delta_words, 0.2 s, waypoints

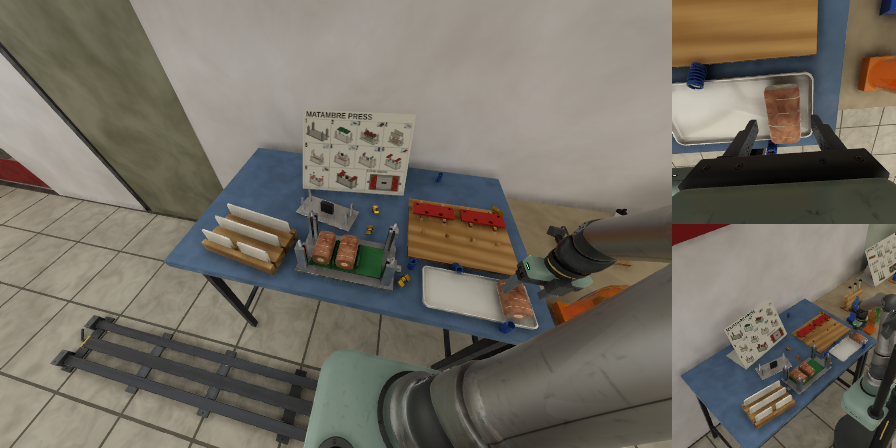R 486 551 242, 0 100 0, 98 0 -22, 76. Base. Head 12 50. Camera 1449, 0 76 65, 100 0 0

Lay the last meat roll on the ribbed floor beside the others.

R down 28 B500500500
